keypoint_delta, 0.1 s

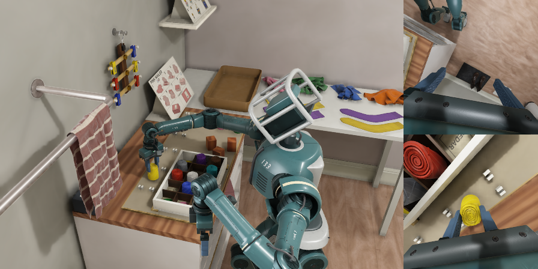R -231 1127 1461, 0 100 0, -72 0 -70, 40. L 12 920 836, 1 100 1, 2 1 -100, 110. Base. Camera 1210, 0 54 84, 100 0 0

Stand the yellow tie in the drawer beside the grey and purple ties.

R512462507497500496502500505 L500500500 B500500500
